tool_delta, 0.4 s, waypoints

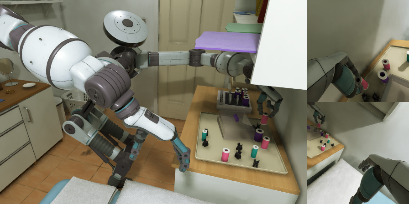R 12 412 454, 0 100 0, 98 0 -20, 119, tips 21 -14 152, 30 130 154, 6 130 155. L 614 570 979, 0 100 -1, -80 1 60, 13, tips 21 -33 153, 23 -78 155, 9 -54 82. Base. Camera 701, 0 45 89, 100 0 0

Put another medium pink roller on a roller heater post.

R501500500500500500500 L433556456500500468487t502486496i502514496m500498497 B500500500
